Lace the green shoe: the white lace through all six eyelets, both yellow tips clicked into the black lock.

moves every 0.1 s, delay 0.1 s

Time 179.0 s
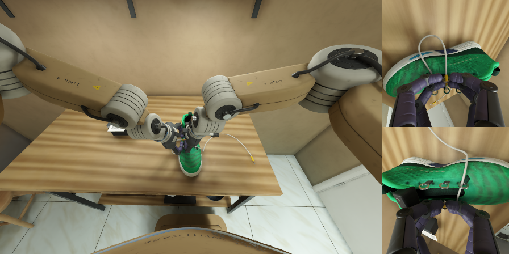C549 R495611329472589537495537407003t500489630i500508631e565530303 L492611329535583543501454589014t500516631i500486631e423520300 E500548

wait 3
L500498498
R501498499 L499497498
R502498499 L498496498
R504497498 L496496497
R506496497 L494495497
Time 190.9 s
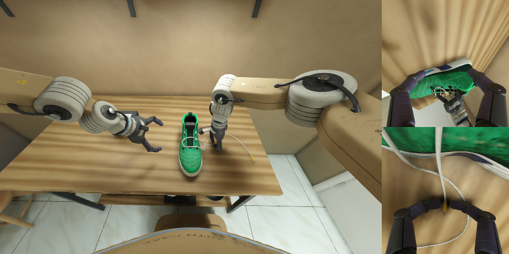C549 R528631337500600500477500597015t500484630i500516631e565541303 L468606330542582538500458591084t500553646i500453647e393519289 E500548

Lt500493500i500512500
Lt500492500i500512500
Lt500492500i500512500
Rt500505500i500495500 Lt500492500i500512500
Lt500489500i500513500
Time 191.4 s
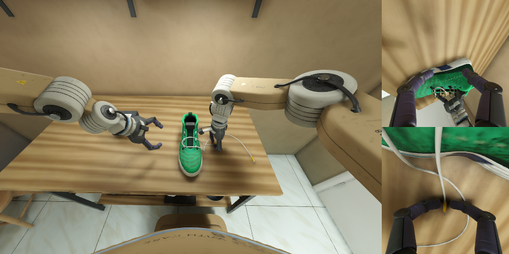C549 R528631337500600500477500597015t500484630i500516631e565541303 L468606330542582538500458591056t500541646i500469647e393519289 E500548

Ri500495500 Lt500488500i500513500
Rt500504500i500495500 Lt500488500i500508500
Ri500495500 Lt500488500i500506500
Rt500503500i500495500 Lt500488500i500504500
Rt500504500i500495500 Lt500496500i500503499
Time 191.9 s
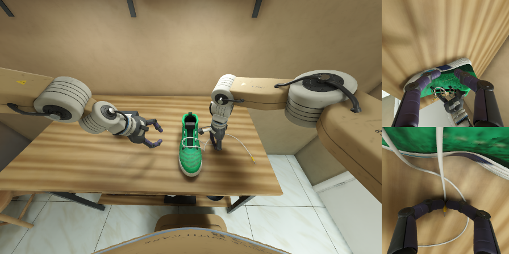C549 R528631337500600500477500597001t500491630i500508631e565541303 L468606330542582538500458591024t500524646i500483647e393520289 E500548

Rt500501499i500497498 Lt500497498i500508497
Rt500502497i500495496 Lt500495500i500501500
Lt500496499i500504499
Rt500505497i500493496 Lt500494499i500507498
Lt500499501i500498501
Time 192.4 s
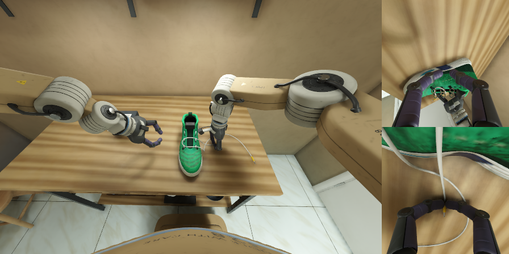C549 R528631337500600500477500597001t500490630i500507631e565541303 L468606330542582538500458591011t500516645i500488646e393519289 E500548

Li500496501
Lt500501501
hold
hold
R501497499
R501495499
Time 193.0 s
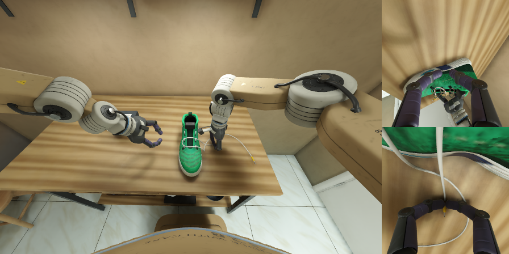C549 R528631337500600500477500597000t500491630i500508631e565541303 L468606330542582538500458591013t500515646i500486646e393519289 E500548

R501491498501496500500e500492500
R501487498503490501500e506486501
R500482498505481502500e513485499
R500480498506472502500e515485499
R500479499508463502500e517480498 L503498499
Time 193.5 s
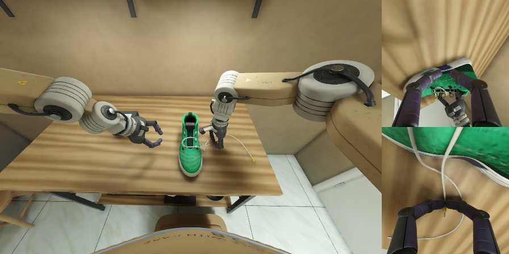C549 R528626337498600504462496592000t500491630i500508631e569536304 L468606330542582538500458591013t500515646i500486646e393520290 E500548

R500481498510458501500e518480497 L506497499500499500500
R499483498512457500500 L511495499502499501500
R498487499513458499500 L515494500503499501500
R498490500513458497500 L518494500503498501500
R497492500514458495500 L521493500503498502500
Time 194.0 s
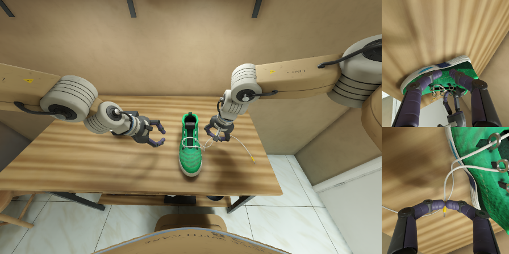C549 R527617338489597520409482537000t500491630i500508631e579526302 L472604331541582541499456590013t500515646i500486646e397518292 E500548

R496493499515459494500e507491497 L522492499503498502500
R496493499516459493500e507488496 L523491499504498502500
R496493499517460491500 L522492500504498502500
R496493500518460490500 L522493500504498501500
R496493500519461489500 L522492500504498501500
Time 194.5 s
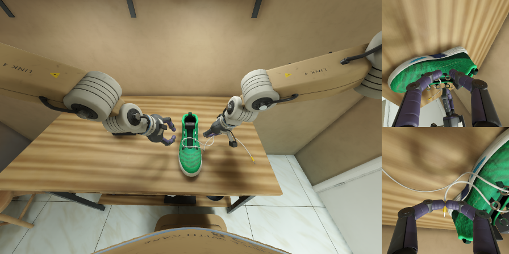C549 R524614338479591535409496458000t500491630i500508631e583520300 L484601331537580547497450587013t500515646i500486646e412514296 E500548

R496493500520461487500 L522492499504498502500e532491502
R496493500521463486500e506500499 L521492499504498502500e532491500
R496493499521464485500e509503499 L521492499503498501500
R495494499520467485500e509510501 L520494500503498501500
R494494499519471486500e509510501 L517496500503498502500
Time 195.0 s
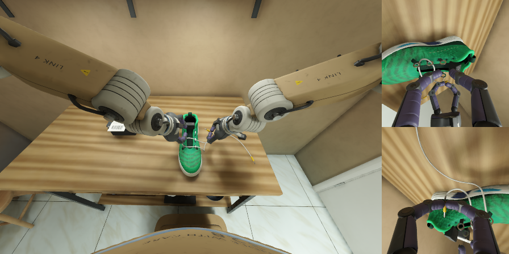C549 R522610339470582550463538415000t500491630i500508631e586518299 L496597332533578553496445583013t500515646i500486646e428510297 E500548

R496496499512483492500 L511497499502499501500
R499498498504494497500
hold
hold
hold
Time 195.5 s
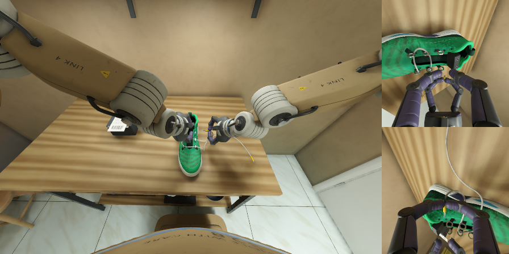C549 R520609339466576555493556417000t500491630i500508631e588520299 L500597332531577556495442582013t500515646i500486646e436509297 E500548

hold
R499499499 L499499499
R498499500 L498499499
hold
L499498499
hold
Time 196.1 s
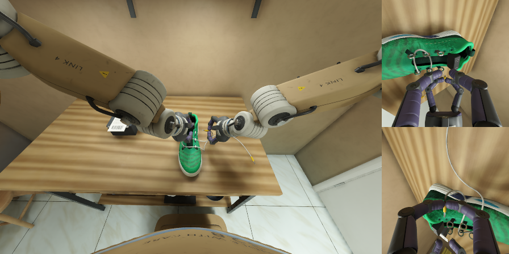C549 R520609340466576555492556417000t500491630i500508631e588521299 L500597332531577556495442582013t500515646i500486646e435509297 E500548

hold
R495498497504495497500 L503502499501500500500
R490498496507491495500 L506506499
R489499496506493496500 L504508499501499500500
R490500496 L501508499
R492500497 L500506499
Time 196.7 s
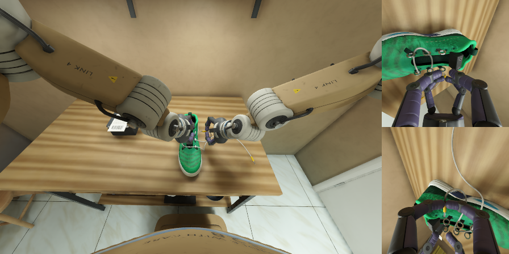C549 R517609339465574557502562421000t500491630i500508631e585521300 L502599332531576557495442581013t500515646i500486646e438511297 E500548

R495500498500500500500 L499504498
R497499498
L500500499
L500499499
R499499499
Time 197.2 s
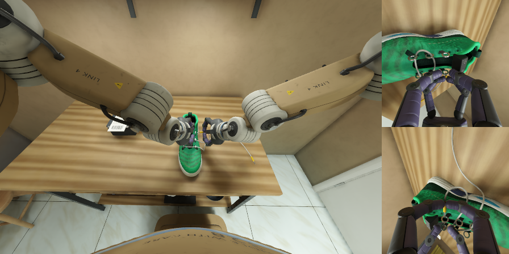C549 R514609338465574557503562422000t500491630i500508631e583521300 L502602332531576557494441581013t500515646i500486646e439513298 E500548

hold
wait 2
R499498498
R498498498500501499500 L500499499500501501500
R496498497499503499500
R494497497499503499500 L500499499
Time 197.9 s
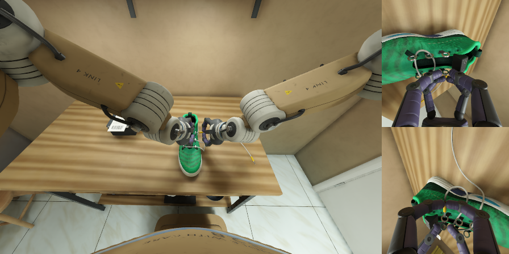C549 R514609338466575557502562421000t500491630i500508631e581521300 L502602332530576557496441581013t500515646i500486646e439513298 E500548

R492496496 L500500500
R492496496 L501502501
R492496497 L501502501
R493496497 L501501501
R492496497 L501501501
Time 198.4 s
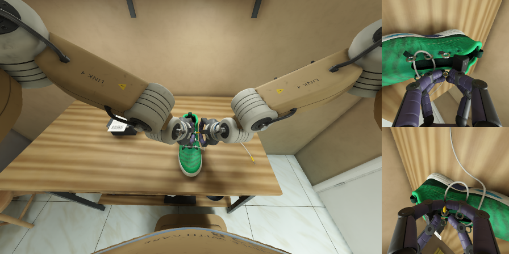C549 R510608337467575557501561421000t500491630i500508631e576520301 L502603333530577557496442581013t500515646i500486646e439514298 E500548

R493497497 L501501500
R495497498
R497498498 L500499500
R498498498
hold
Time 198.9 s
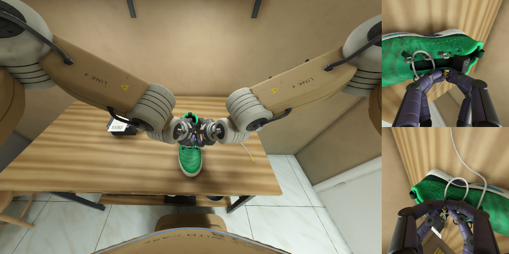C549 R507608336468575557501561421000t500491630i500508631e573519301 L503604334530576557496441581012t500514646i500486646e440515299 E500548

Lt500501501
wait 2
Lt500496500i500505500
Lt500495500
L500500499t500495500
Lt500495500i500505500
Lt500499499i500503499
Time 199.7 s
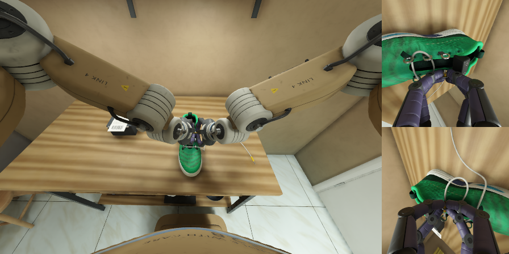C549 R507607336468575557501561421000t500491630i500508631e573519301 L503604334530576557496441581004t500510646i500489647e439515299 E500548

Rt500504498i500492495 Lt500496498i500507497
Lt500494496i500510495
Li500509496
Lt500493497i500509496
hold
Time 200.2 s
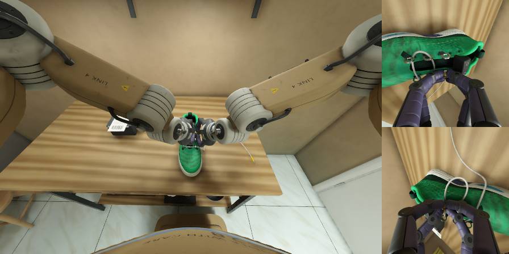C549 R507607336468575557501561421000t500491630i500508631e573519301 L503604334530576557496441581002t500509645i500490646e440515299 E500548

hold
Rt500502499i500496498 Lt500491496i500514494
Rt500499500i500499500 Lt500489495i500517492
Rt500498500i500502500
Rt500495500i500505500 Lt500489495
Rt500493500i500509500
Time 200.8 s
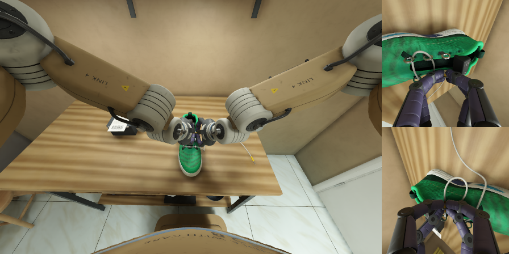C549 R507607336468575557501561421002t500490630i500508631e573519301 L503604334530576557496441581001t500508645i500491646e440515299 E500548

Rt500495500i500507500
Ri500504499
hold
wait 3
R500498498
R501497498 L499498499
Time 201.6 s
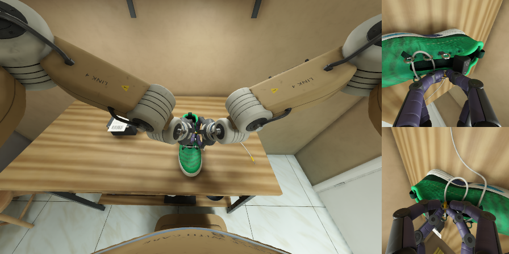C549 R507607336468575557501561421015t500484630i500516630e573519301 L503604334530576557496441581001t500508645i500490646e440515299 E500548

R502496498 L497497498
R504496497 L495497498500500499500
R506495496 L494497497
R509496496 L493497497
R511496497 L492496497
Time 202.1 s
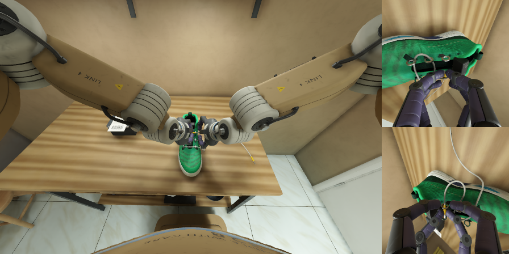C549 R510606335467575557501561421015t500484630i500516630e575518300 L501603333531576557495442581001t500508645i500491646e437515299 E500548

R511497498e509497498 L492496497
R510498499 L491496496
R506498498501500500500 L490495496
R502496496502499501500 L489494496500499500500
R499493492504498503500 L489492496499498500500
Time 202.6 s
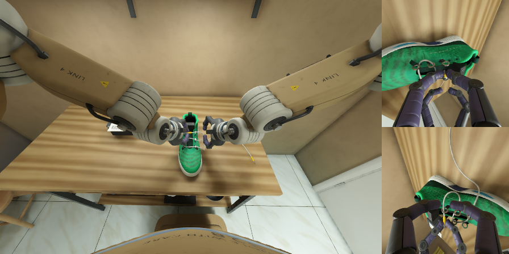C549 R514605334467574558501562421015t500484630i500516630e579516299 L496602332531576557495442581001t500508645i500491646e433513298 E500548

R497489488506496505500 L489490495498498501500
R496486485508494507500 L489488495497498502500
R495486484509494507500 L489488494497498502500e494487494
R494487486508494506500 L489488495496498502500
R490488489507495505500 L488489496494498501500
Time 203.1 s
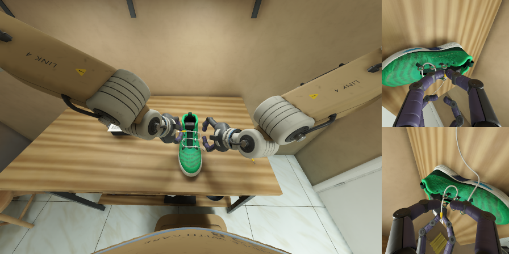C549 R512599328455562563501572430015t500484630i500516630e586518299 L490597330527579555493445583001t500508645i500491646e429508296 E500548

R486490493506496504500 L488490497492498500500
R482492497506496502500 L487490498491498499500
R481493500505496501500 L487490498490498499500
R480493500504496501500e488502504 L486491498490498499500
R481493500505497500500e486502503 L488491499489499496500
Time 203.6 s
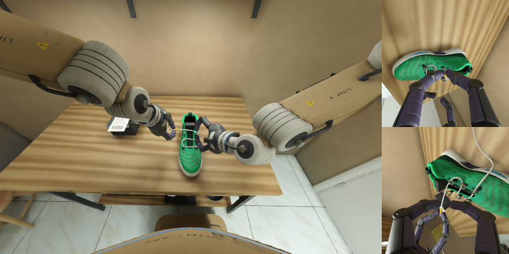C549 R504595327447553566502578438015t500484630i500516630e586522300 L483592329526587542489459591001t500508645i500491646e419504293 E500548

R481493500505497500500e487503503 L490493500488501493500
R480493500505496501500e490504503 L493496501487504488500
R480493500505496501500e491504502 L497499503486508482500
R481494499504497500500 L499501505486510477500
R482494500504497500500 L499502505487509475500
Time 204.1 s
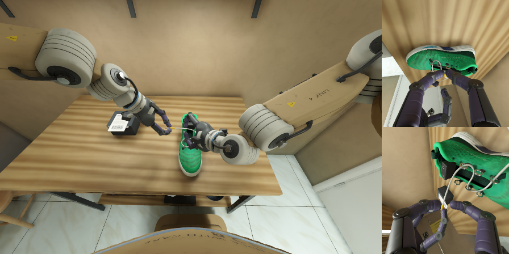C549 R493592328442547567506584446015t500484630i500516630e579523301 L480590329548586518491485598001t500508645i500491646e402510291 E500548

R484494500504497501500 L499502504490508479500
R490495499503498501500 L500501503494505486500
R496496498 L502500501496503492500
R499497498 L502499499498501496500
L501499499499500498500
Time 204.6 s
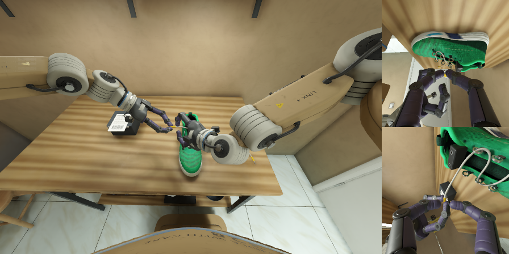C549 R487590328440544567507586450015t500484630i500516630e575524302 L480591331571570500500501600001t500508645i500491646e392525290 E500548

L501499499500500499500
hold
hold
R500498499501500500500
hold
Li500518491
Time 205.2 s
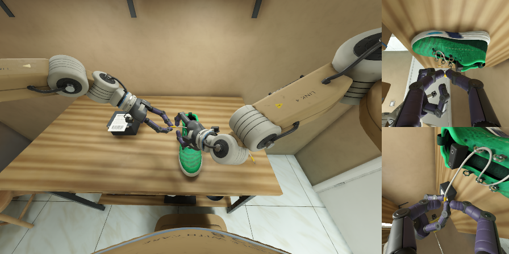C549 R487590328440543567507587450015t500484630i500516630e575524302 L480591331572569500499501600001t500508645i500491646e391526290 E500548

L502498498
hold
hold
L501499499
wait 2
R500499500
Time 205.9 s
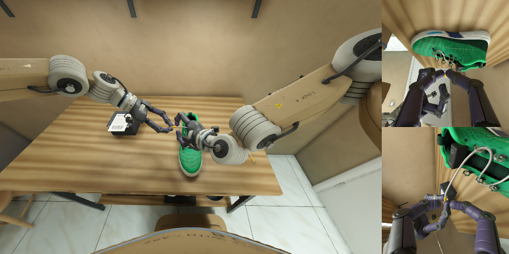C549 R487590328440543567507587450015t500484630i500516630e574524302 L481591331572569500499501600001t500508645i500491646e391526290 E500548

R499500501500499500500
R497502503
R495502504500499501500
R495502505
R495502505500499501500
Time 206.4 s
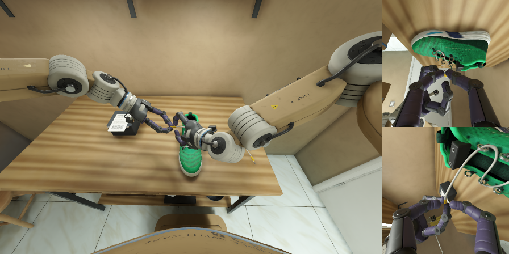C549 R485591330439543566507586450015t500484630i500516630e574526302 L481591331572569500499501600001t500508645i500491646e391526290 E500548

R496501503
R498501501500499500500
R500500500
hold
hold
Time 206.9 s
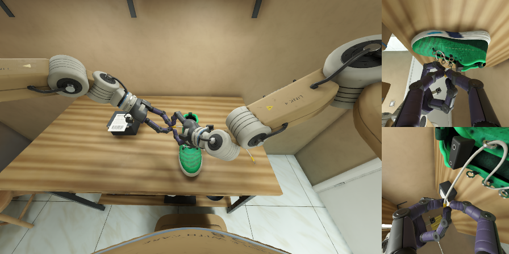C549 R483593332438543565508586450015t500484630i500516630e574527303 L481591331572569500499501600001t500508645i500491646e391526290 E500548

hold
hold
R502498499
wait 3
Rt500507499i500495500
hold
Rt500506500i500495500
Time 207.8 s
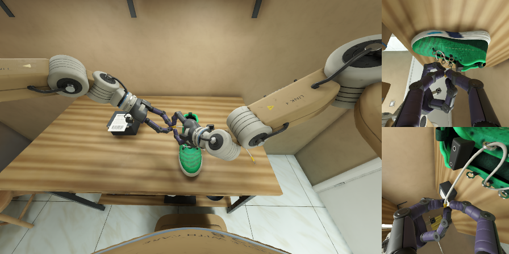C549 R484593332438543565508586450010t500487630i500514631e574527303 L481591331572569500499501600001t500508645i500491646e391526290 E500548

Rt500503500i500495500
Rt500498500i500495500
Rt500499499i500498499
Rt500502498i500496497
Rt500505497i500494495
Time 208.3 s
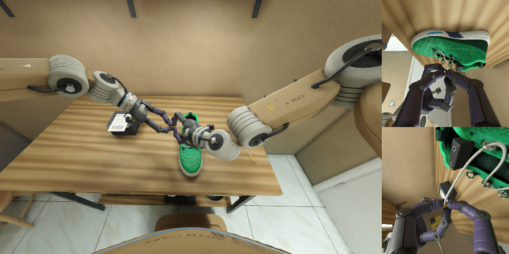C549 R484593332438543565508586450005t500489630i500510631e574527303 L481591331572569500499501600001t500508645i500491646e391526290 E500548

hold
Rt500505498i500493497
Ri500493497
hold
hold
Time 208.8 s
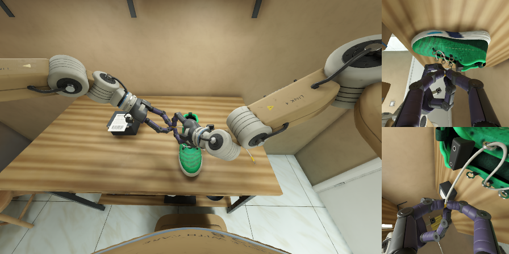C549 R484593332438543565508586450002t500491629i500509630e574527303 L481591331572569500499501600001t500508645i500491646e391526290 E500548

Ri500492496 Lt500492497i500513494
Lt500497499i500505498
Lt500501500i500499500
Lt500503500i500497500
Lt500505500i500495500
Lt500518500i500482500
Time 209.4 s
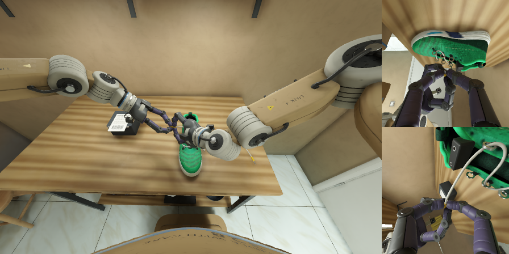C549 R484593332438543565508586450002t500491629i500509630e574527303 L481591331572569500499501600005t500511646i500489646e391526290 E500548

Lt500525500i500475500
Lt500520500i500480500
hold
Li500496500
hold
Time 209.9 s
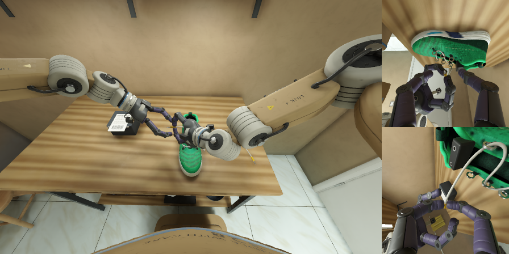C549 R484593332438543565508586450002t500491629i500509630e574527303 L481591331572569500499501600053t500535646i500466646e391526290 E500548

L500498499
L498498499
L495497499
L492495499
R502498499502498496500 L490495499
R504498499506495492500 L490495498
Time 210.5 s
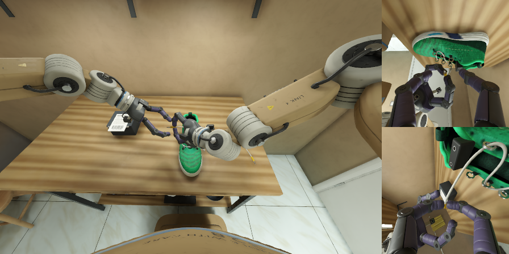C549 R484593332438543565508586450002t500491629i500509630e574527302 L478590331572569500499501600055t500536646i500465646e390525289 E500548

R506497500510491486500 L493496498
R508497501513487481500 L496497499
R510496502516485478500e503485496
R510495502518483476500e505487496
R510495501518482476500e508492497
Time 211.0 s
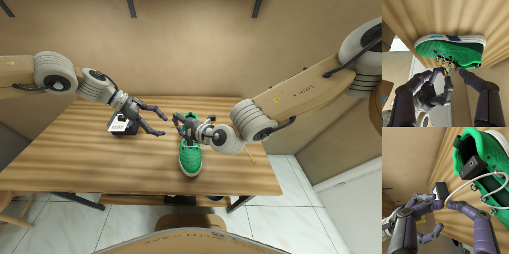C549 R487592333438548563541587473002t500491629i500509630e574519301 L475589331572569500499501600055t500536646i500465646e388525287 E500548

R510496501518481475500e508490496
R510496502518481476500e509493497
R510496502518481476500e507491496
R510496502517480477500e508492496
R511496502517479476500e509493496
